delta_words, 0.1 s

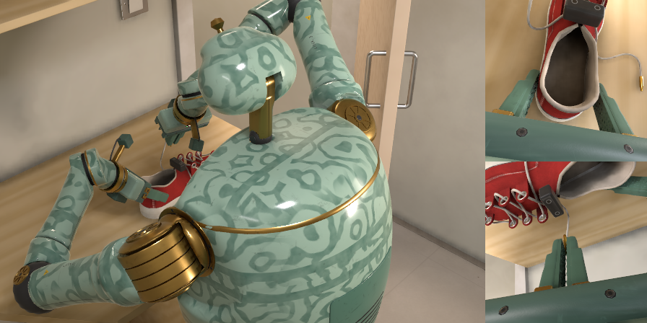R -173 880 1355, -35 83 43, -83 -7 -55, 4. L -221 982 1296, 52 67 53, 71 0 -71, 63. Base. Camera 1041, -1 57 82, 100 1 0

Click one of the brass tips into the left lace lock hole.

R right 8 down 17 near 8 tipaway 5 ccw 3 close 4 L right 0 tipaway 0 close 10 B500500500
